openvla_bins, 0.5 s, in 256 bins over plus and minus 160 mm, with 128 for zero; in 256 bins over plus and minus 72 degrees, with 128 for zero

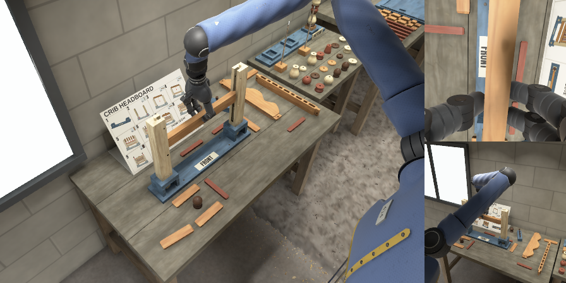R -44 -101 1327, 4 62 79, -71 -53 45, 18, tips 0 -20 175, 15 20 178, -15 20 177. Base. Camera 1889, 1 -68 -74

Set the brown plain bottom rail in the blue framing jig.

127 177 181 128 128 128 5 128 128 128 128 128 128 128 128 128 128 128 128
